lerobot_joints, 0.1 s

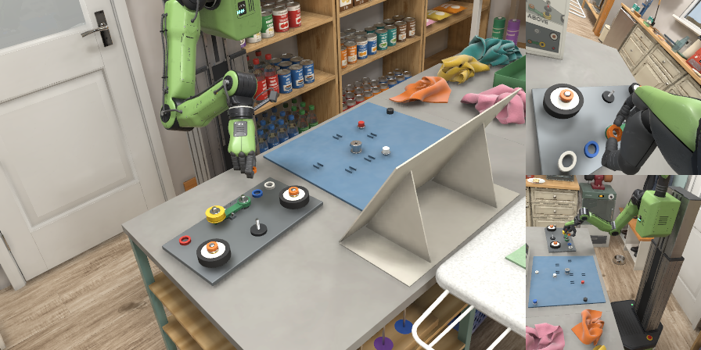R joints 11 27 115 -101 49, 485 -349 86, 0 1 -100, 66 -75 -1, 10, tips 17 29 107, 18 63 108, 7 44 67, -10 42 60. Torso joints 697. Base. Camera 1329 -1000 760, -65 53 -54, 68 72 -12
{"j1.pos": 10.9, "j2.pos": 27.2, "j3.pos": 115.1, "j4.pos": -101.4, "j5.pos": 49.3, "grip.pos": 10, "thumb_x.pos": 17.2, "thumb_y.pos": 28.9, "thumb_z.pos": 106.9, "index_x.pos": 17.7, "index_y.pos": 63.2, "index_z.pos": 107.8, "middle_x.pos": 6.6, "middle_y.pos": 44.1, "middle_z.pos": 67.5, "ring_x.pos": -9.8, "ring_y.pos": 41.7, "ring_z.pos": 59.6, "t1.pos": 697.0, "forward.pos": 0.0, "left.pos": 0.0, "turn_left.pos": 0.0}

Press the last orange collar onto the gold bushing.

{"j1.pos": 11.1, "j2.pos": 30.8, "j3.pos": 112.9, "j4.pos": -104.3, "j5.pos": 57.2, "grip.pos": 8, "thumb_x.pos": 17.1, "thumb_y.pos": 29.9, "thumb_z.pos": 106.2, "index_x.pos": 17.9, "index_y.pos": 60.1, "index_z.pos": 106.6, "middle_x.pos": 6.6, "middle_y.pos": 43.7, "middle_z.pos": 67.3, "ring_x.pos": -9.8, "ring_y.pos": 41.6, "ring_z.pos": 59.6, "t1.pos": 697.0, "forward.pos": 0.0, "left.pos": 0.0, "turn_left.pos": 0.0}
